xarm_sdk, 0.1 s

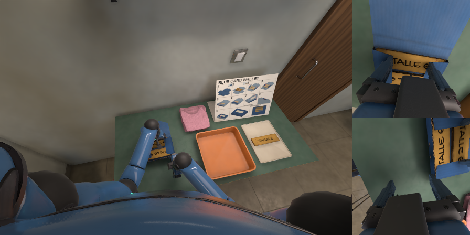R 299 35 54, 11 21 -97, 94 28 17, 93. L 451 155 27, 1 0 -100, 30 -96 0, 94. Base. Camera 98 5 889, 54 4 -84, 7 -100 0
right.set_servo_cartesian([298.9, 35.3, 54.2, 169.8, -9.8, 108.3])
right.set_gripper_position(842)
left.set_servo_cartesian([450.9, 154.6, 27.0, 179.8, -0.5, 17.2])
left.set_gripper_position(848)
base.move(0.0, 0.0, 0.0)

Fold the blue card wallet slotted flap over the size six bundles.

right.set_servo_cartesian([317.1, 37.6, 48.0, 170.9, -9.6, 108.1])
right.set_gripper_position(845)
left.set_servo_cartesian([449.1, 155.5, 21.9, 179.9, -0.1, 16.7])
